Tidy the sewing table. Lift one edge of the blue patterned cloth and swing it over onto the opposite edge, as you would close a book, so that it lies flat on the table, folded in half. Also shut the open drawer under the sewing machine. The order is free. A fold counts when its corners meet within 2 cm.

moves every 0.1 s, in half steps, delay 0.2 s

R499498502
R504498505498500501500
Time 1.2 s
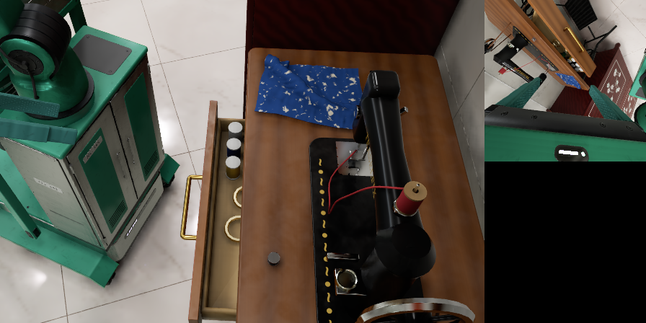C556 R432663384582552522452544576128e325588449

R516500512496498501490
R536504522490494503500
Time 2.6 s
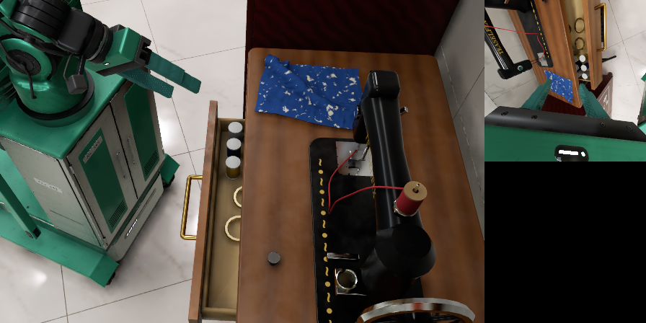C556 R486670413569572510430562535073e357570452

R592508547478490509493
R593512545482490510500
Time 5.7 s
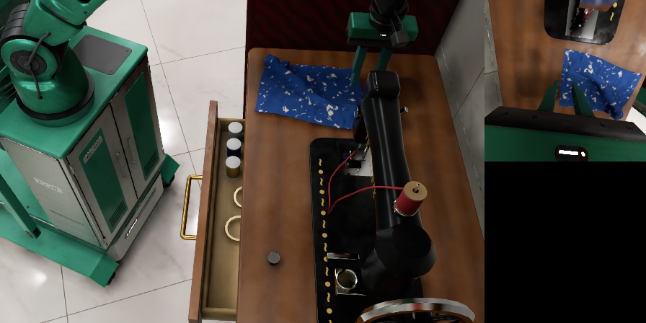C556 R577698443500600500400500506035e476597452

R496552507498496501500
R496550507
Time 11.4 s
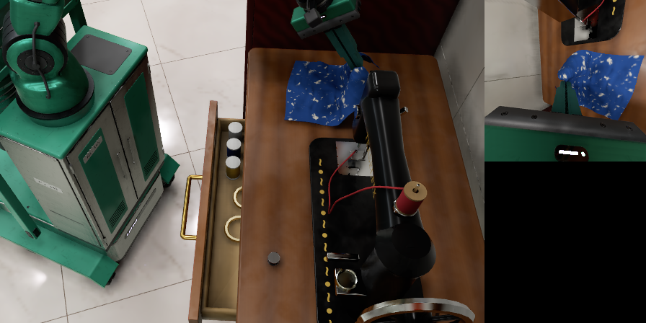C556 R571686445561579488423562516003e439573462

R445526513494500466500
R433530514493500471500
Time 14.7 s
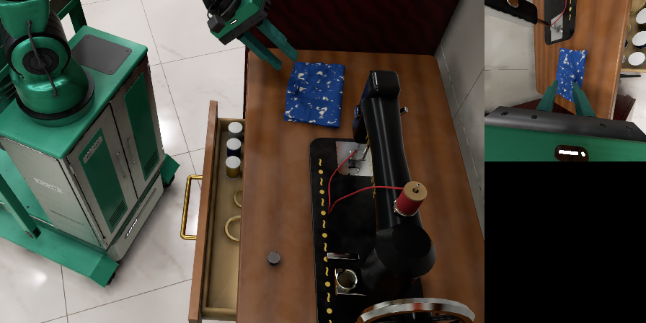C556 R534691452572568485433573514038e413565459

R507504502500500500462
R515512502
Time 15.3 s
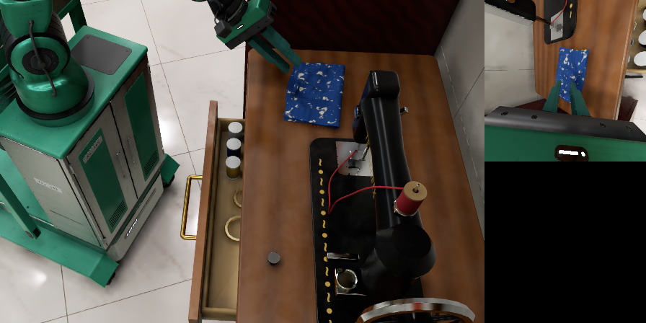C556 R540696452572568485434574514000e422567462

R519530500499498498500
R507532502
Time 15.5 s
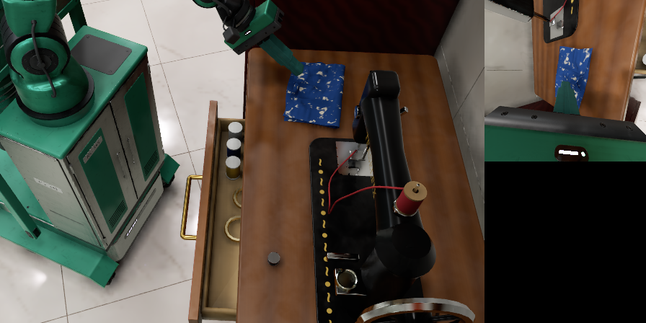C556 R544699451572567485434574514000e428569464

R501530502
R498524501
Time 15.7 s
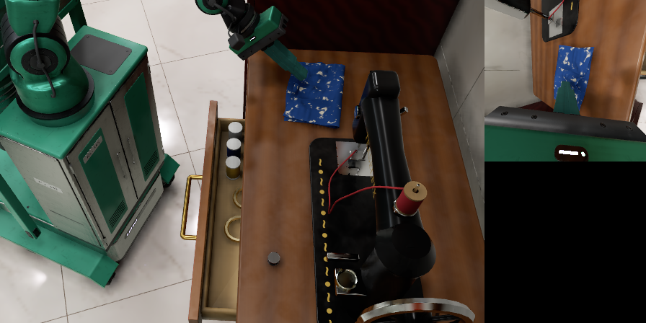C556 R545703451573567486434574513000e432570465

R496520501
R497516503
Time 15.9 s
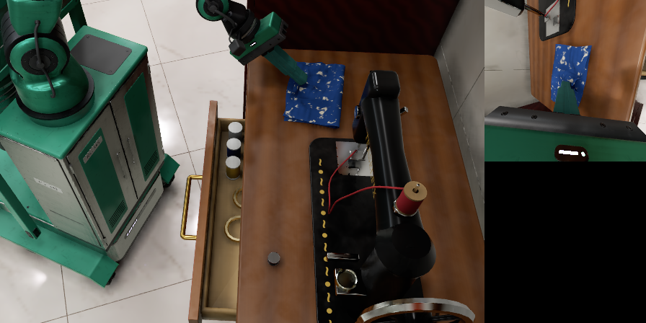C556 R545706451573567486434574513000e435571466

R497516503
R499512502
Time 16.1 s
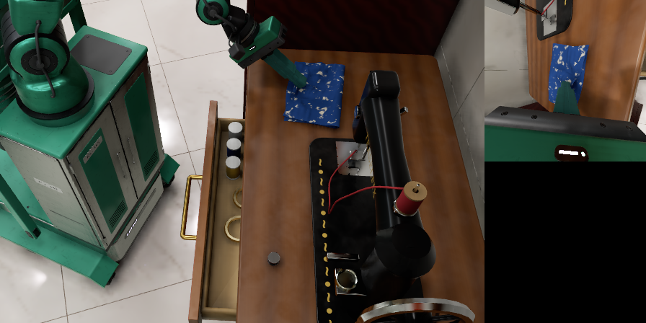C556 R545708451573567486434574513000e437572466

hold
R496500501
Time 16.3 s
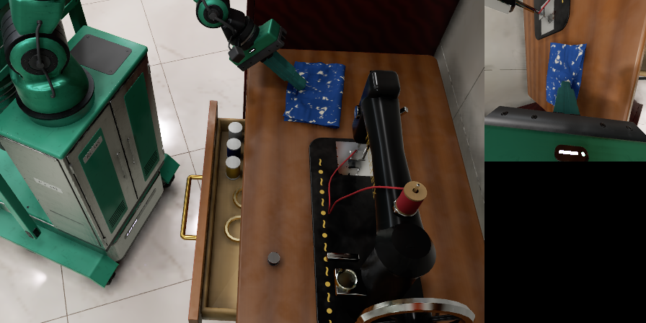C556 R545710451573567486434574513000e439573467

hold
hold
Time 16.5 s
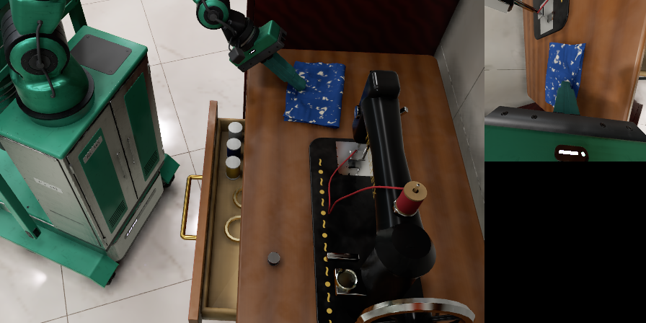C556 R545710451573567486434574513000e439573467

R496486501
R494472500
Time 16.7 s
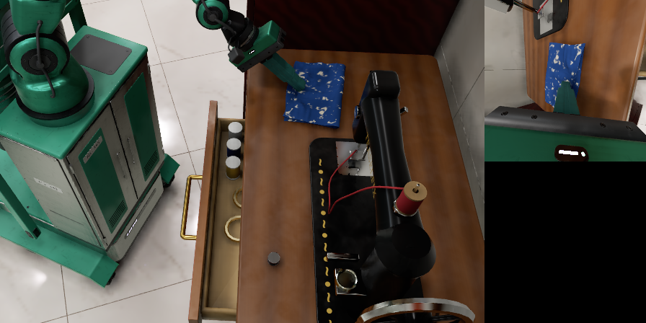C556 R545710451573567486434574513000e439573467

R488458493
R483450484
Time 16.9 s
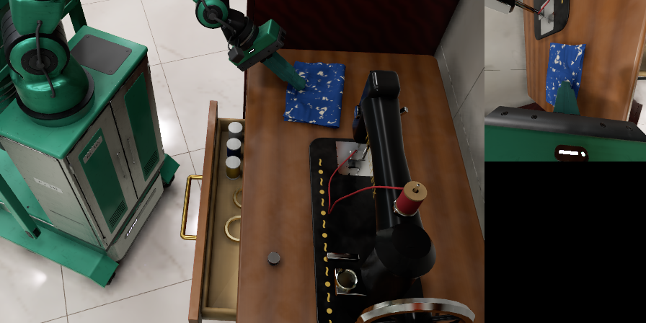C556 R544708451573567486434574513000e436572466

R472448469
R466452458
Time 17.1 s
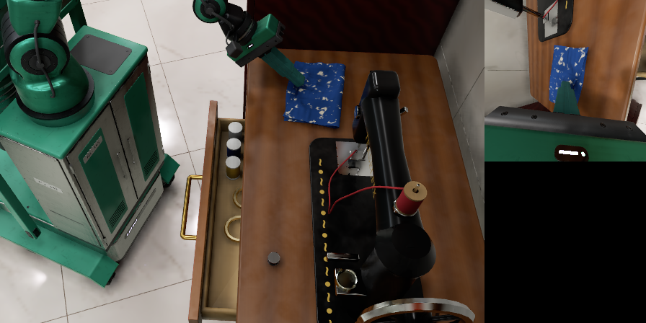C556 R543702449573567486434574513000e430569463

R473466466
R483478478
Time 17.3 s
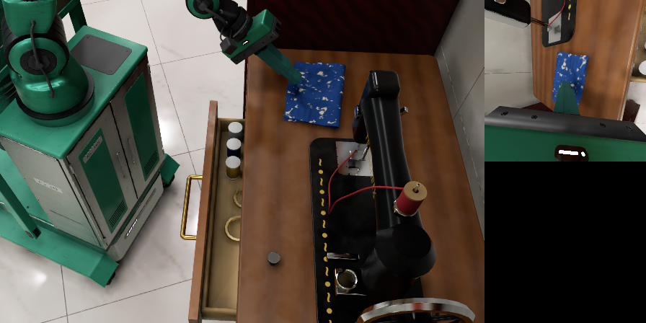C556 R539697444573567486434574513000e423567459

R493490492
hold
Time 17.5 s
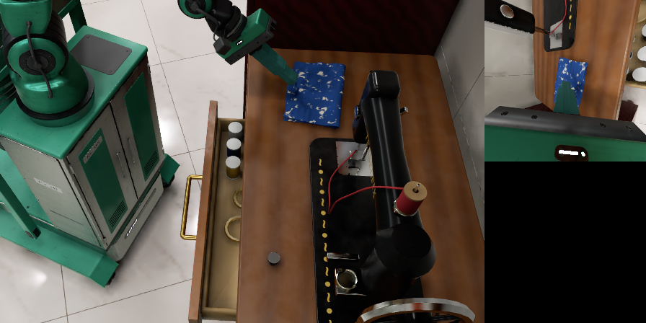C556 R537695442573567486434574513000e419566457

R499498502
hold
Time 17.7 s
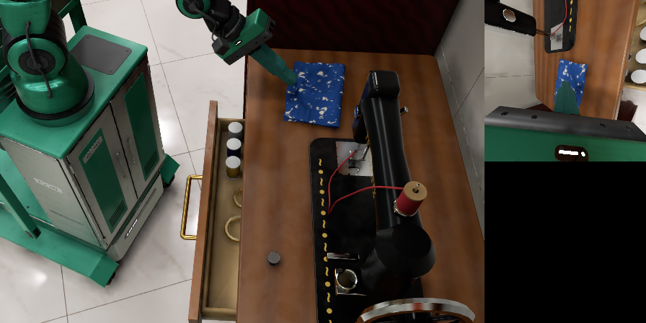C556 R537695441573567486434574513000e419566457

R496498501
R491500492
R481502479
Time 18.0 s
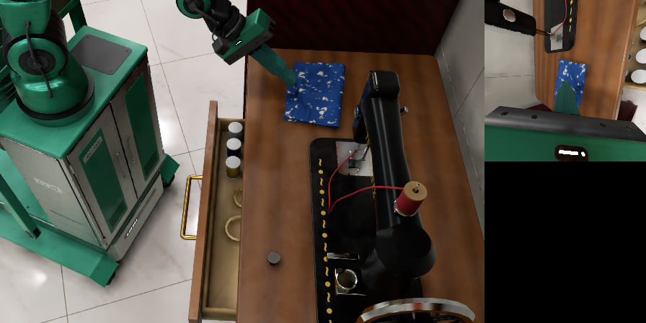C556 R537695441573567486434574513000e419566457

R469506459501498502500
R457508440499496504500
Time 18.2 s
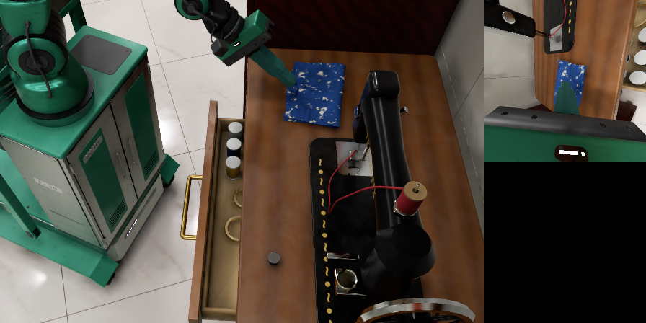C556 R536695440573567486434574513000e418566457

R444512425500496506500
R440514420502496506500
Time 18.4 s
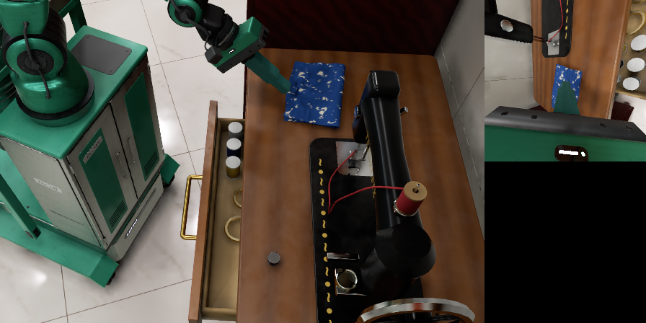C556 R531697432572568486433573512000e416565454

R440514420501496504500
R439514418501496504500
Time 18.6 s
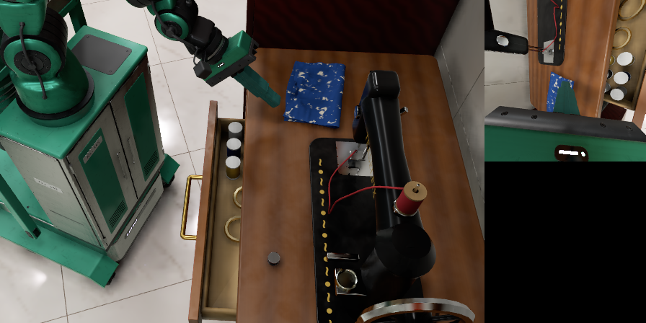C556 R526698426571569487432572511000e414565452

R440514420502496506500
R441514418500496506500
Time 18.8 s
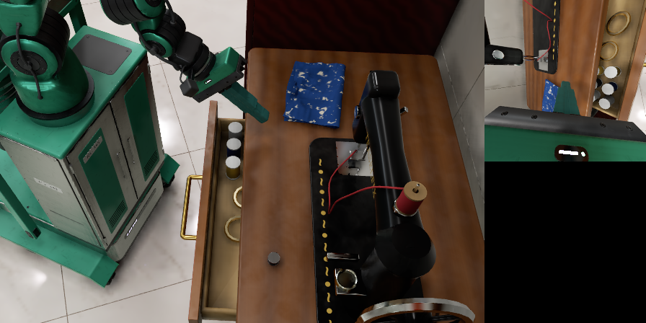C556 R520700416570570489431571511000e413565449

R439514416499496504500
R439514418501494504500e566518457
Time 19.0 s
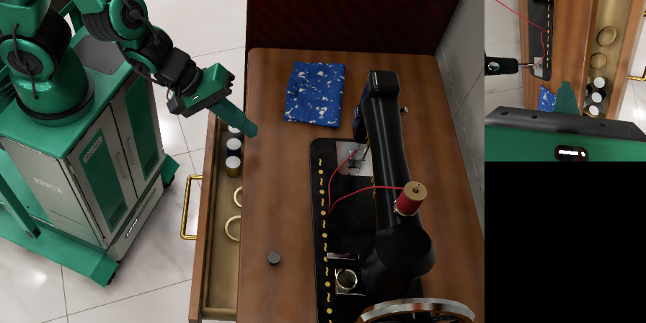C556 R512702405569572490428569510000e414565445

R439516416502494506500
R439514416500496506500
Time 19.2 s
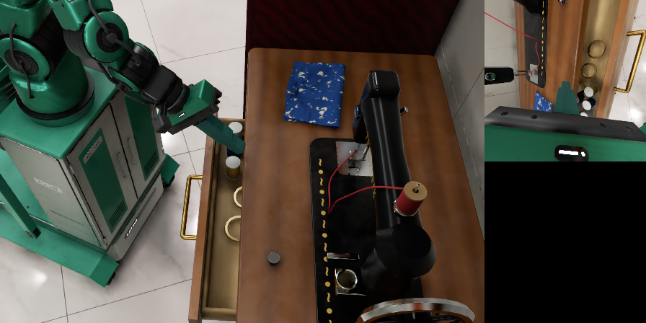C556 R505704396568573492427568508000e417566441

R439514416499496504500
R441514418501496504500
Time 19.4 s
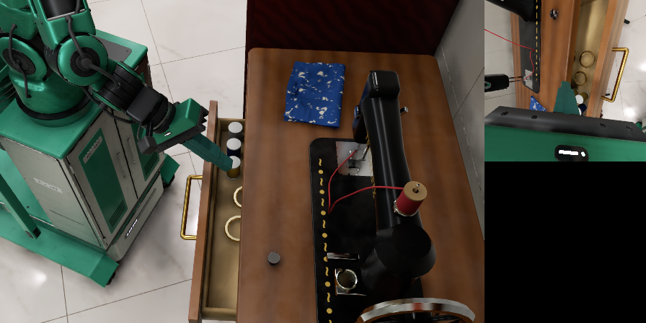C556 R499705386566575493426566507000e420567436

R441516418502496506500
R439516418500496506500
